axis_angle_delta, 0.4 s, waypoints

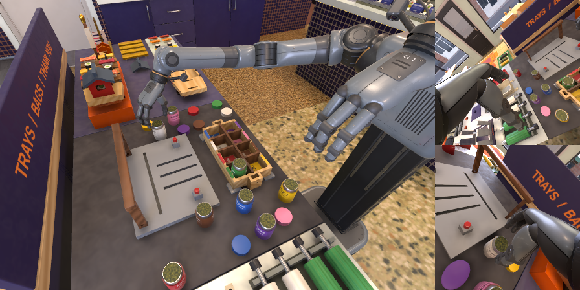R 731 -444 100, 0 1 -100, 91 41 1, 68, tips 17 4 124, 27 89 125, 6 89 125, -13 40 67. L 483 72 375, 0 0 -100, -100 0 0, 96, tips 17 13 122, 29 -106 123, 6 -107 125, -18 -107 121. Base. Camera 791 221 620, -30 -62 -73, -90 43 1

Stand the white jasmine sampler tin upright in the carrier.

right position: 0.2 -0.2 -2.7; rotation: -0.81 -0.09 -0.58 0.9; gripper: 5.5; thumb: 0.0 0.7 0.0; index: 0.0 -0.7 0.0; middle: 0.0 -0.8 0.0; ring: 0.0 0.0 0.0
left position: 0.0 0.0 0.0
base: 0.1 0.0 0.0
